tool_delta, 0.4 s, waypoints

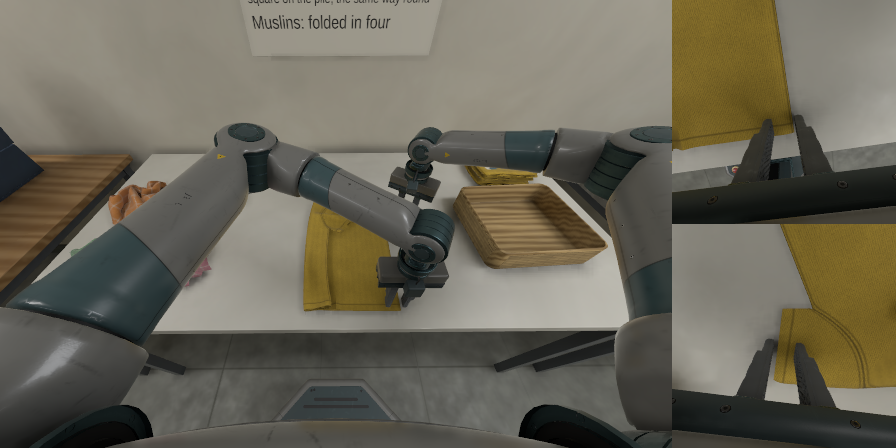R 218 556 510, 0 100 0, -84 0 54, 29. L 149 554 230, 0 100 0, 100 0 -1, 29. Base. Head 0 49. Camera 576, 0 75 66, 100 0 0

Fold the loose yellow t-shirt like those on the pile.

R501501509500500500500 L500501510500500500500 B500500500 E500499
